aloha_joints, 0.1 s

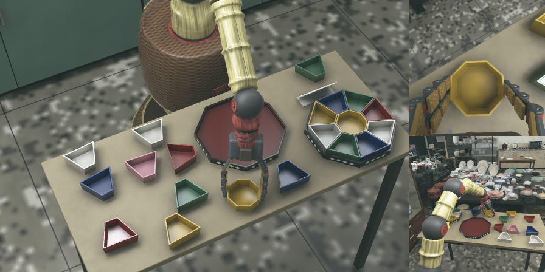R joints 20 27 19 75 -10 36 24, 750 -300 831, 32 -24 -92, -60 -80 0, 89. Torso joints 13. Camera 1572 -971 2439, -51 34 -79, 56 83 -1
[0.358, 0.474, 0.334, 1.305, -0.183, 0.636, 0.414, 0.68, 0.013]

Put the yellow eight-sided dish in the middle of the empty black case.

[0.358, 0.465, 0.325, 1.302, -0.178, 0.654, 0.407, 0.60, 0.013]
